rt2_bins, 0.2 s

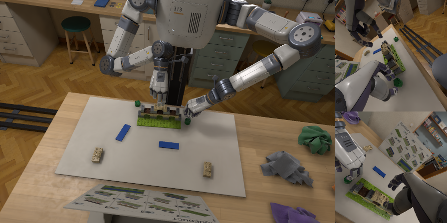R 407 -71 156, 1 -2 -100, 100 7 1, 40, tips 15 19 124, 24 74 125, 6 74 125, -10 40 66, -22 39 59. L 410 90 76, 0 0 -100, -13 99 0, 25, tips 15 -27 124, 24 -67 126, 6 -66 125, -10 -40 66, -21 -39 60. Base. Camera 1040 -44 851, -63 1 -78, -9 99 9

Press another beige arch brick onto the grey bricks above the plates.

0 128 128 128 128 128 128 148 128 128 128 128 128 128 128 128 128 128 128 128 128 128 128 128 128 128 128 128 128 189 128 128 128 128 128 128 128 128 128 128 128 128 128 128 128 128 128 128
